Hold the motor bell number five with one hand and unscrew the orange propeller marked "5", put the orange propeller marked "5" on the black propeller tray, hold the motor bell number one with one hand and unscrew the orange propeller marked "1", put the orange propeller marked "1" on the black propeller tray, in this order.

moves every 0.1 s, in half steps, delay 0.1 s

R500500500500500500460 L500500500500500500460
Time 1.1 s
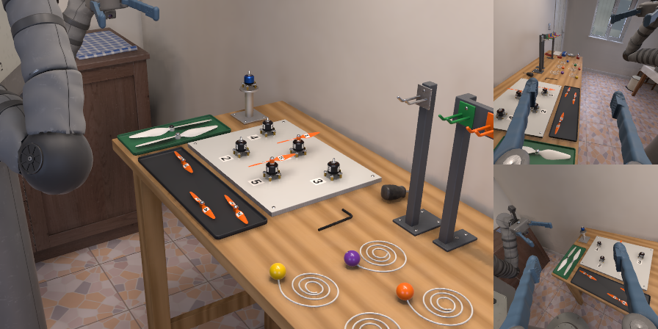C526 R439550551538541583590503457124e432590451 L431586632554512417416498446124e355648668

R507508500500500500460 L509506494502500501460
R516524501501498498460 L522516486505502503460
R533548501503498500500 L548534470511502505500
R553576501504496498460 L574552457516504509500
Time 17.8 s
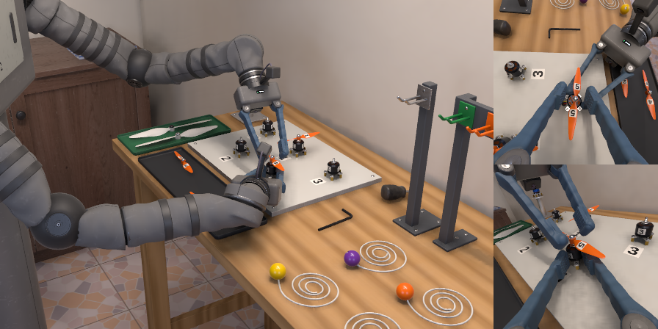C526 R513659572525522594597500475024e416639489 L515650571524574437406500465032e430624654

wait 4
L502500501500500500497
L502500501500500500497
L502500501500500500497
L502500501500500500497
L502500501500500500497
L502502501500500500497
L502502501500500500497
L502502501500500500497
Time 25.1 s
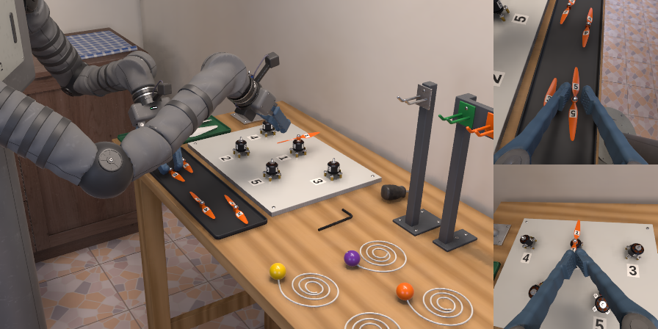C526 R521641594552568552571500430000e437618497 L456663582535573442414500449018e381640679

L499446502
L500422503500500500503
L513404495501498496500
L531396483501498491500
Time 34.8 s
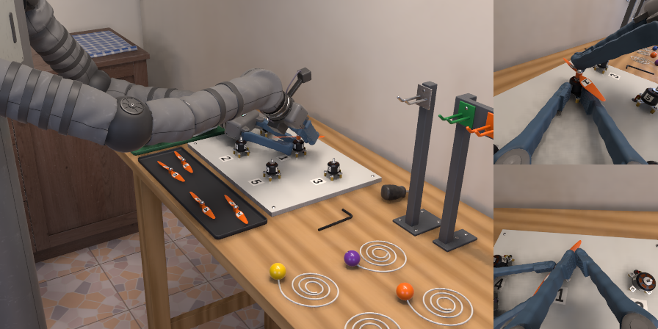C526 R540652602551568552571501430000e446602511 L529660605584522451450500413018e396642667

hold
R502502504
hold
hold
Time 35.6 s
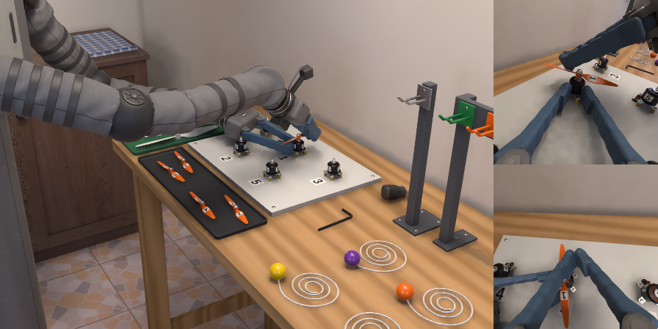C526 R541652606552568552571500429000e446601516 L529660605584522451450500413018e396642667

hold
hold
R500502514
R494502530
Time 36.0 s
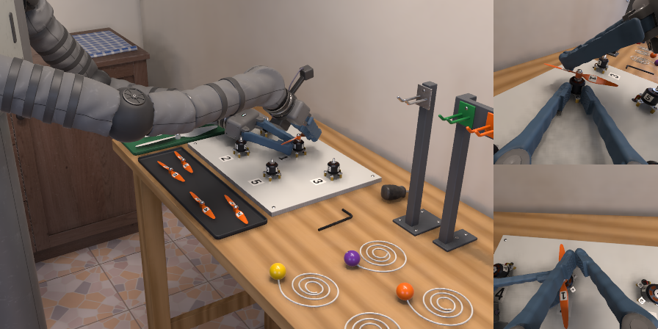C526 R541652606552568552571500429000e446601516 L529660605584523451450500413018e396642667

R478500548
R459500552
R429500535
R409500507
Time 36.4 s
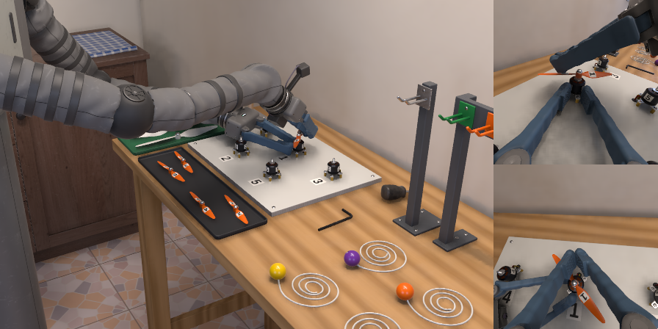C526 R539652611552568552571500429000e445600519 L529660605584522451450500413018e396642667

R413502461
R436502424
R484502401
R532504403
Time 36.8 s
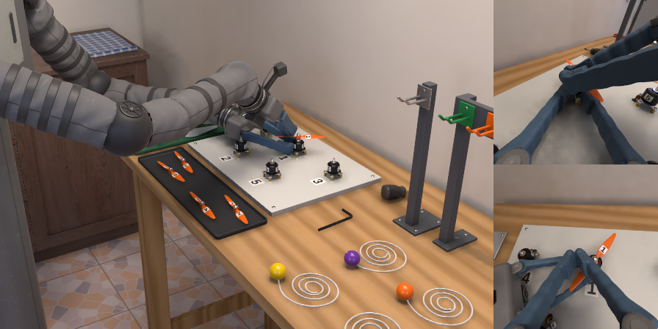C526 R526651609552568552571500429000e445605507 L529660605584522451450500413018e396642667

R576504434
R600502475
R593502531
R569500573
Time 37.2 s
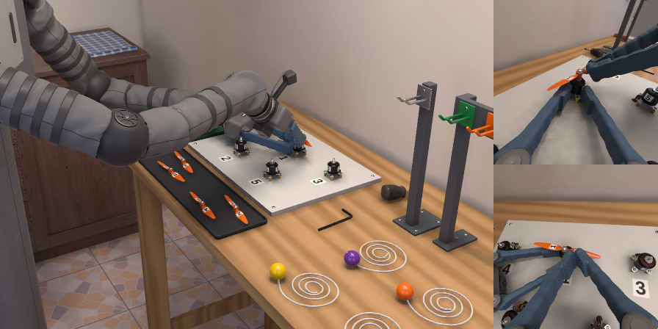C526 R533652598552568552571500429000e445603501 L529660605584522451450500413018e396642667

R521500595
R472500595
R428498564
R403500523
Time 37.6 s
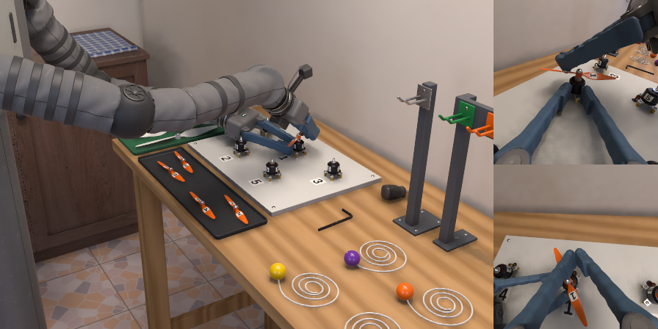C526 R540652609551568552571501430000e446599518 L529660605584522451450500413018e396642667

R409500470
R431502427
R479502405
R526504401
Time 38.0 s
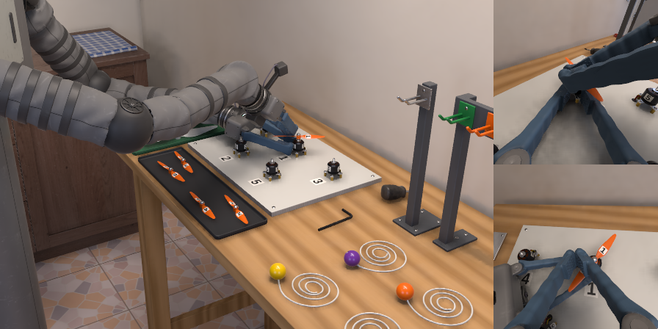C526 R525651607552568552571500429000e445604502 L529660605584522451450500413018e396642667

R573502431
R598502471
R595500528
R573502571
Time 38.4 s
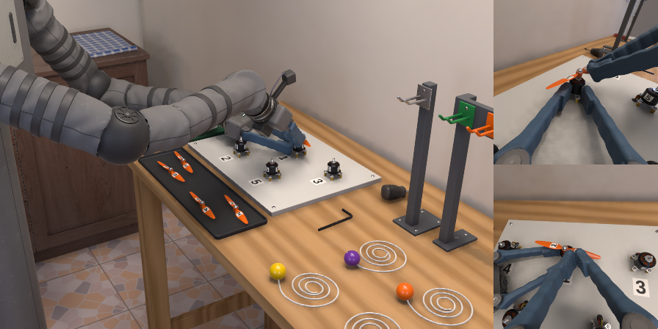C526 R533652597552568552571500429000e446602500 L529660605584522451450500413018e396642667

R524500595
R475500598
R431500567
R407500528e496528446
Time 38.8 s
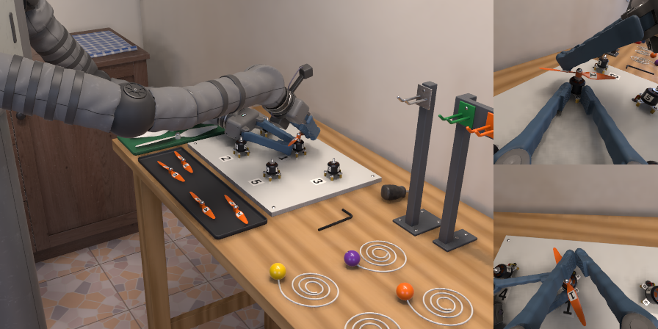C526 R539651611551568552571501430000e446599518 L529660605584522451450500413018e396642667

R414500484
R433502456
R462500449
R482500453
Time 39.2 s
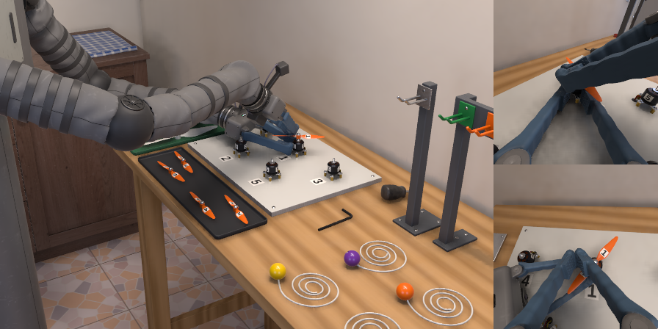C526 R527651611552568552571500429000e446602508 L529660605584522451450500413018e396642667

R493482471
R502466490500500500532
R522460501
R540472502
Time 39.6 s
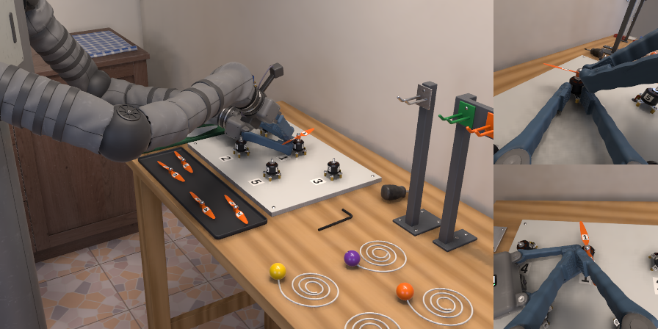C526 R525649605552568552571500429000e446602501 L529660605584522451450500414018e396642667

R549486500
R546494501
R532500500
hold
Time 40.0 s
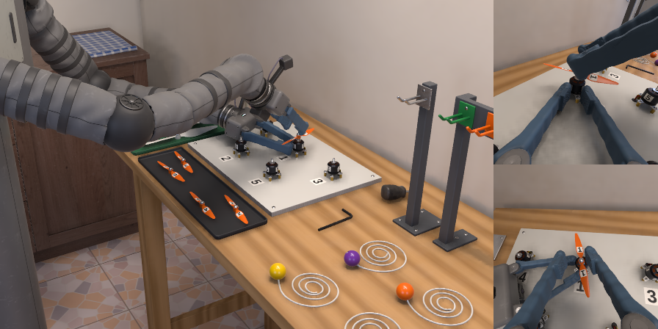C526 R531646605552568552571500429032e447599505 L529660605584522451450500413018e396643667

hold
R504500498500500500500
hold
hold
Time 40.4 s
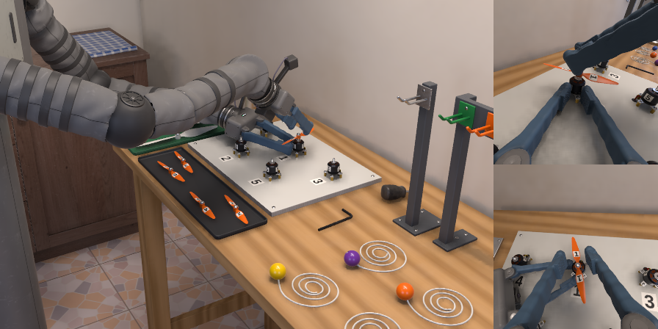C526 R533646605552568552571500429032e447599506 L529660605584522451450500414018e396642667

hold
hold
R502506501500498500500
R502510501
R502516501500494500500
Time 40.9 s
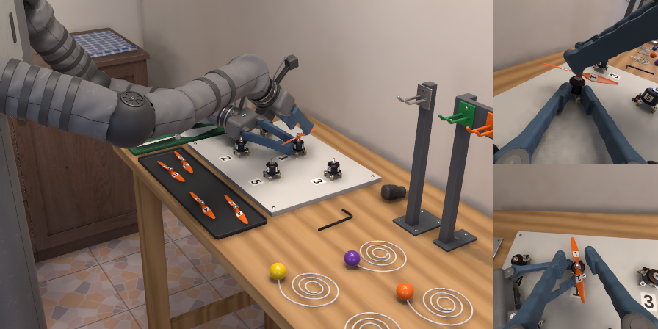C526 R533646605552568552571500430032e447599506 L529660605584522451450500413018e396642667

R502520501500494500500
R503522500500494500500
R502518501500494500500
R500512500
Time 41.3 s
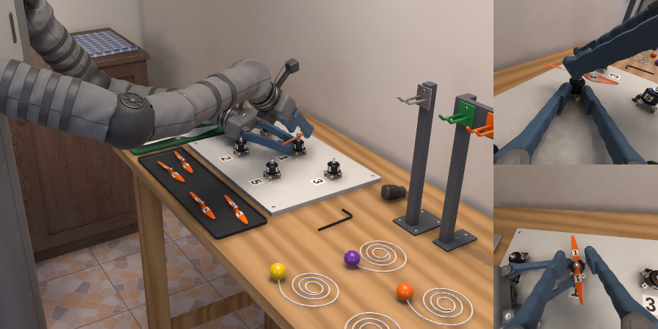C526 R533648605550568553573500431032e447600506 L529660605584522451450500413018e396642667

hold
hold
R503502500500500500475
hold
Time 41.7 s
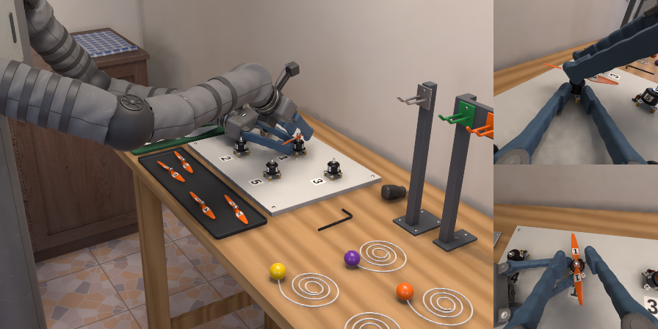C526 R533649605550568554574500433032e447600506 L529660605584522451450500413018e396642667

hold
hold
hold
hold
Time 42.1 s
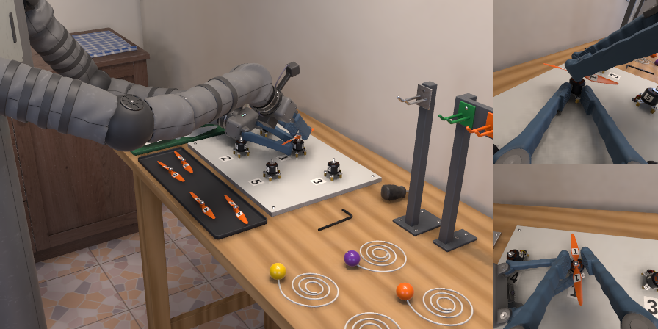C526 R533650606549568554574500433010e447600507 L529660605584522451450500413018e396642667

hold
R501502498500500500497
R501502498500500500497
R501502498500500500497
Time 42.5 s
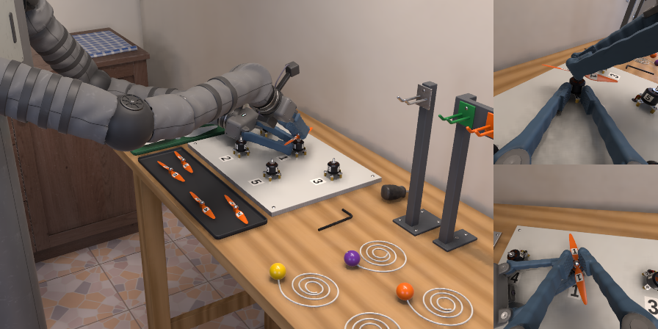C526 R533650606550568554574500433010e447600507 L529660605584523451450500413018e396642667

R501502498499500502497
R501502498499500502497
hold
R503500500500500500500
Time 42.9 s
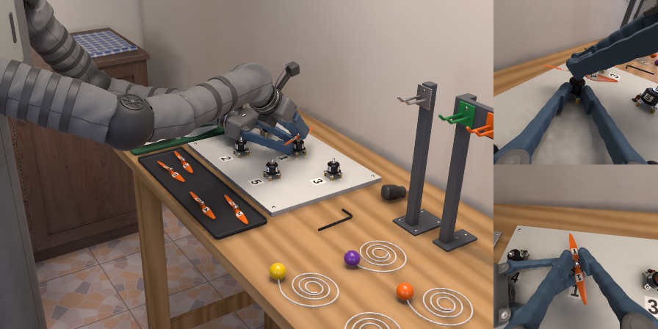C526 R533650606549568554574500433010e447600507 L529660605584522451450500413018e396642667

R503498500
R501494498500500500497
R501488498
R501486498500500500497
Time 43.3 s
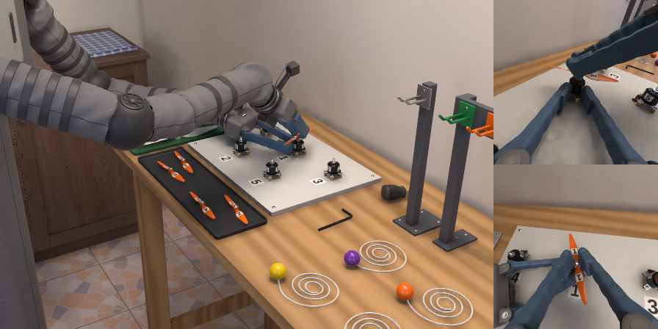C526 R533649605549568554574500433010e447600507 L529660605584522451450500414018e396642667

hold
R502496501500500500497
R502498501500500500497
R502500501500500500497
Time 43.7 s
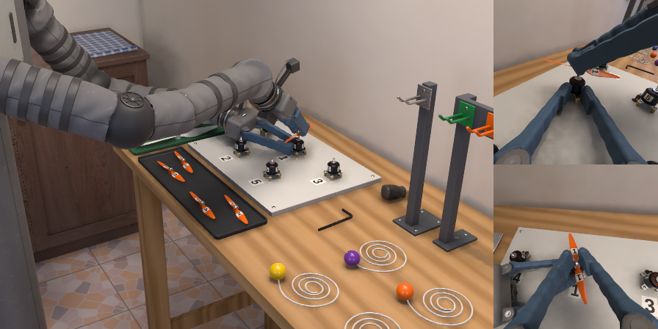C526 R533647605549568554574500433010e447599506 L529660605584522451450500413018e396642667

R500500500500500500497
R500502500500500500497
R501500498500500500497 L510502497500500500518
R498490496 L508502499
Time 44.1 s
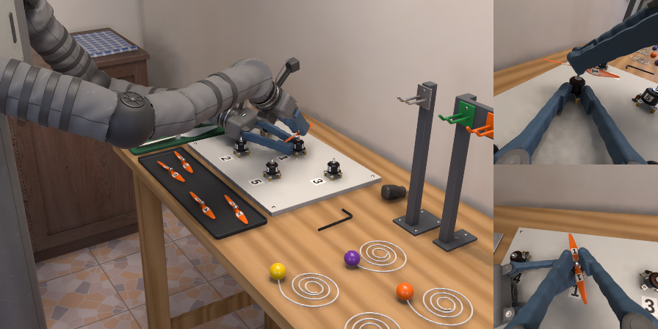C526 R533647605549568554574500433010e447599506 L529660605584522451450500413018e396642667

R491476491500498500497 L502500501
R469460478500486500497 L494500505
R446454462500474500500 L485496518
R417460444502460501500 L458490525
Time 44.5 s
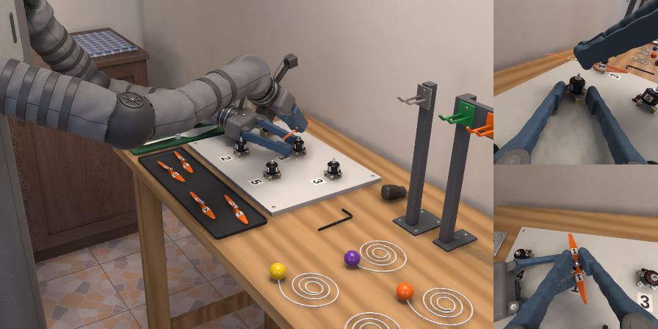C526 R530643603547568556577499436010e448597500 L528659605584522451450500413036e395643668

R395472431500450503500 L437478534
R381486422500446503500 L424460542
R375496417500442503500 L420442544500500500540
R372500415500442503500 L425432540504500508540
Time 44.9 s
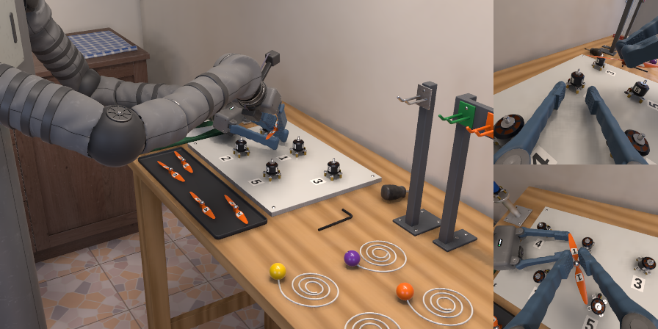C526 R515639593534568565589499455010e446597485 L520656611584523451450500413036e388643672

R372504415502442501500 L436430536510500517540
R373508416502442501500 L448436529515500528540
R375516417502442501500 L458444525519500533534
R385538424500442503500 L469458520517500531500
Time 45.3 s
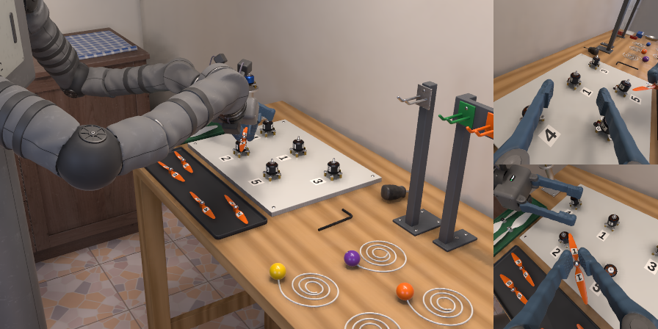C526 R496640580513568572598499482010e439598467 L510646616582533453450500413076e381640679

R397560430500444503500 L478468514514500525500
R417580444500450503500 L486482510
R438588459502462501500
R461578475500474500497 L496496502502500504500
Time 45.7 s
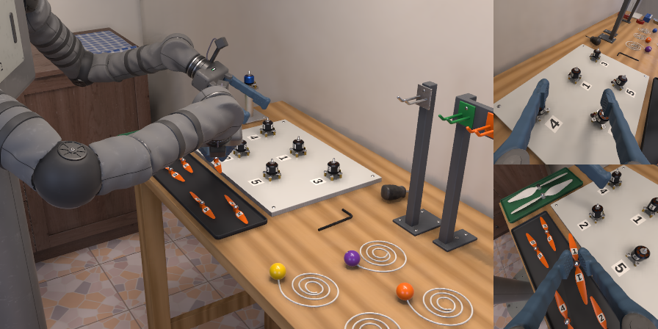C526 R481649570493568573599500510010e433600458 L506641618577546456450500413091e385634685

R479560488500486500497
R489538495499494502497 L500500500
R497520498499498502497
hold
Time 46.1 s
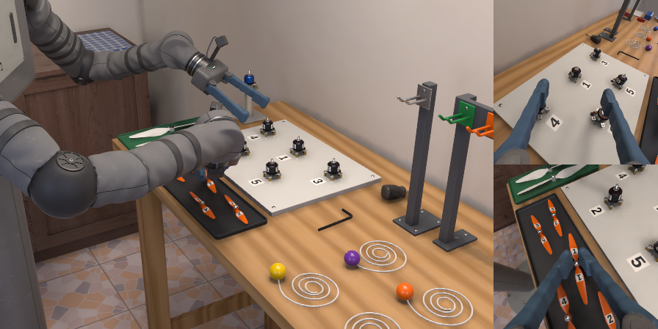C526 R477658568486568572598500519010e431604458 L506641618577547456450500413091e385633686

hold
R500500500
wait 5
R500498500
hold
hold
R498502499
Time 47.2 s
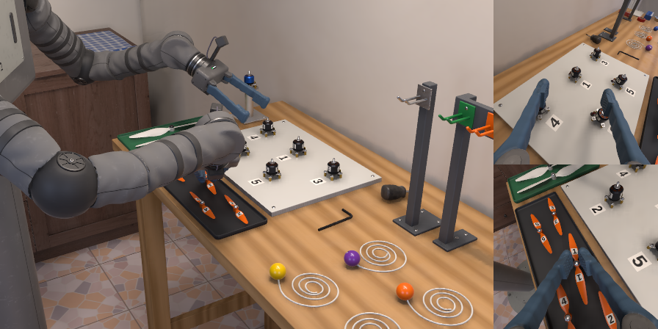C526 R477659568486568572598500519010e431604458 L506641618577547456450500413091e386633686

R498506499
R500512500
R500516500
R500516500
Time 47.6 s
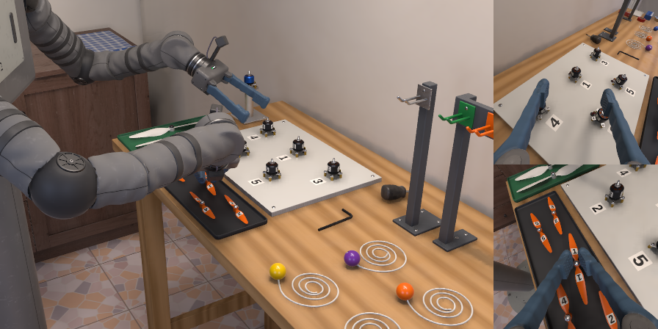C526 R477660568486568572598500519010e431605459 L506641618577547456450500413091e386633686

R500514500500500500497
R500512500500500500497
hold
R500506500
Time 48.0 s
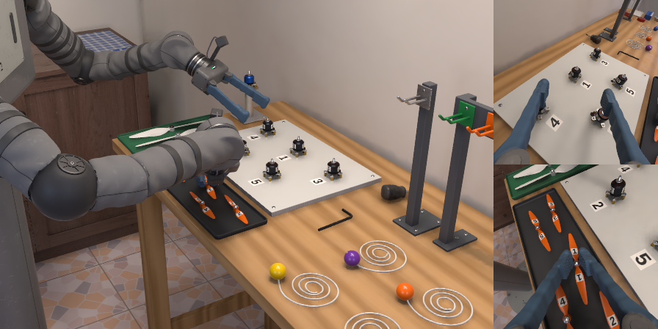C526 R477662568486568572598500519010e431606459 L506641618577547456450500413091e386633686

R500504500500500500497
R500502500
hold
R500500500500500500497
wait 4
R500500500500500500510
R500500500500500500508
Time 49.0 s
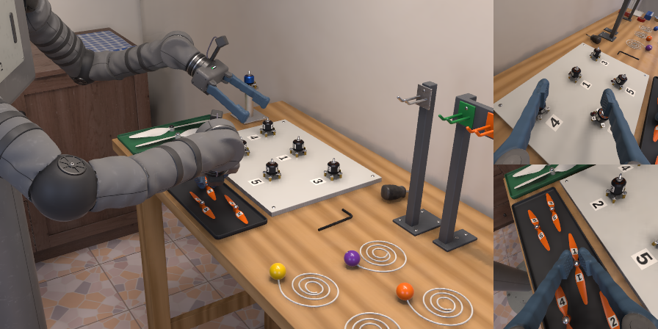C526 R477662568486568572598501519010e431606459 L506641618577547456450500413091e386633686

hold
hold
R500494500
R500484500
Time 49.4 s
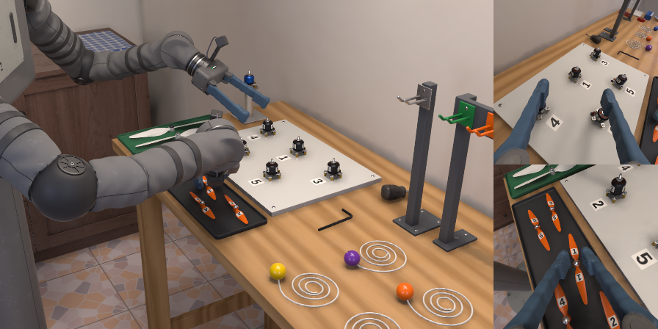C526 R477662568486568572598501519020e431606459 L506641618577547456450500413091e386633686

R501462498
R502436494
R503408485500500500540
R504388473500500500540
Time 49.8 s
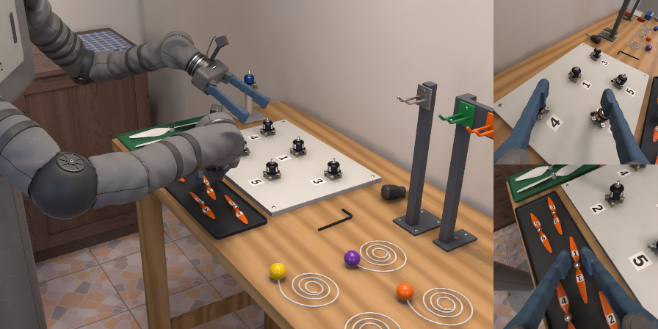C526 R477656567486568572598500519018e431602457 L506641618577547456450500413091e386633686

R509376460500500500540
R511374446500500500540
R510386444500500500540
R508408450500500500540
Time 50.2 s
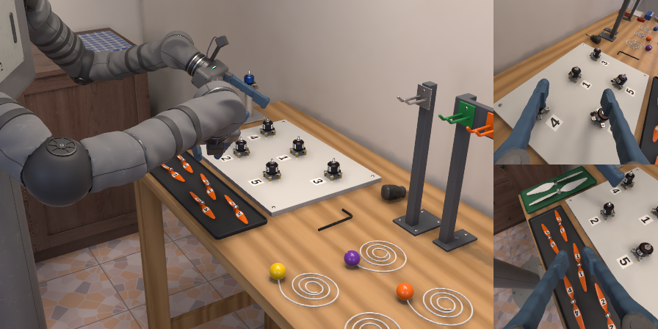C526 R478640562487568572598500518036e431595453 L506641618577547456450500413091e386633686

R505438465500498500522
R504464481
hold
hold
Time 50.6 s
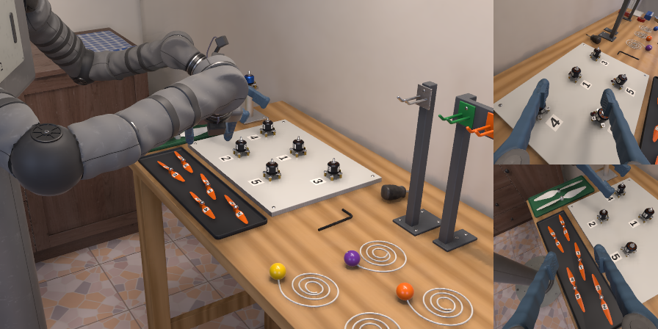C526 R479628555487568572598500519079e430588448 L506641618577547456450500413091e386633686

hold
hold
hold
hold
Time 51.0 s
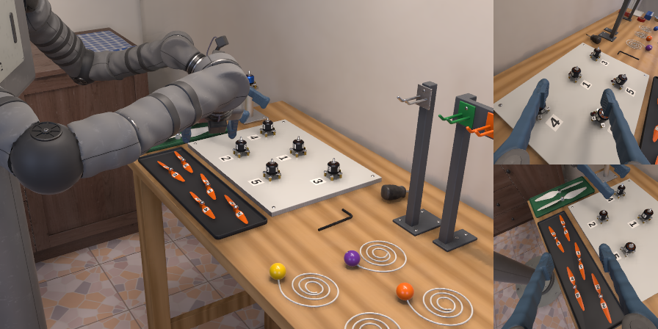C526 R479627555486568572598500519079e430588448 L506641618577547456450500413091e386633686

R500500500
hold
hold
hold
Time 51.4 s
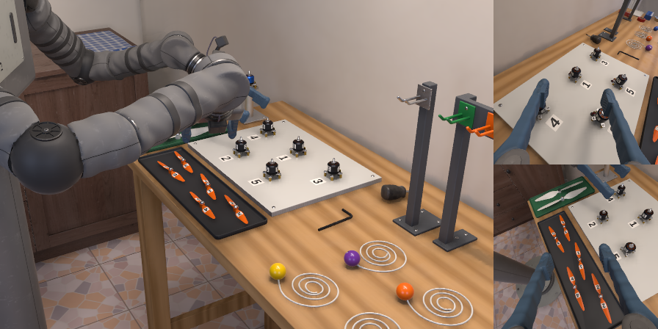C526 R479627555486568572598500519079e430588448 L506641618577547456450500413091e386633686

done
